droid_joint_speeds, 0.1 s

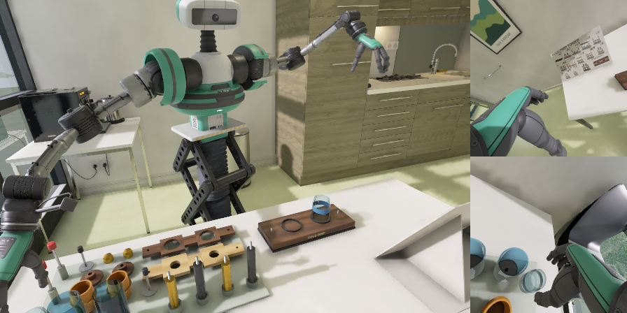R joints -15 66 20 73 52 -49 27, 388 -714 872, 0 0 -100, 71 -71 0, 68, tips 16 5 124, 21 88 125, 4 88 126, -12 88 122, -27 87 110. L joints 88 98 -56 103 93 -81 6, 411 489 1205, 0 0 -100, -100 1 0, 96, tips 15 12 123, 21 -106 124, 4 -106 125, -13 -107 122, -28 -104 102. Torso joints 308. Base. Camera 952 -597 1309, -74 55 -38, 62 79 -5

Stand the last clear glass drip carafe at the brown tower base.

[-0.01, 0.15, -0.24, -0.14, 0.23, 0.20, 0.04, 0.29, 0.000, 0.000, 0.000, 0.000, 0.000, 0.000, 0.000, 0.000, 0.000, 0.000, 0.000, 0.000, 0.000, 0.000, 0.000, 0.02, -0.02, 0.03, -0.01, 0.00, -0.04, 0.00, 0.00, 0.000, 0.000, 0.000, 0.000, 0.000, 0.000, 0.000, 0.000, 0.000, 0.000, 0.000, 0.000, 0.000, 0.000, 0.000, -0.010, 0.000, 0.000, 0.00]
